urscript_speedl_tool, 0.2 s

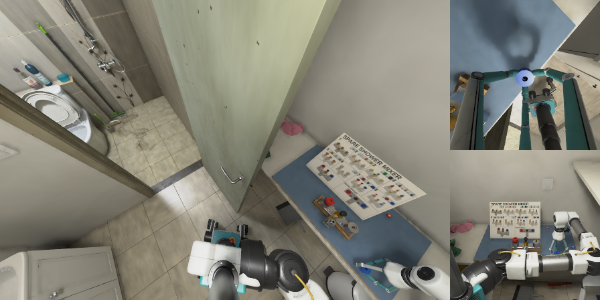R 667 913 -121, 0 100 0, -77 0 -64, 33, tips 0 -23 197, 19 12 198, -19 12 198. Base. Camera 1825, -1 86 51, 100 1 0

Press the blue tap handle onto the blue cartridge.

speedl(in_tool([-0.074, -0.061, -0.137, 0.00, 0.00, 0.00]), a=5)
rq_move(228)
set_thumb([0.000, 0.000, 0.000])
set_index([0.000, 0.000, 0.000])
set_middle([0.000, 0.000, 0.000])
set_base([0.000, 0.000, 0.00])
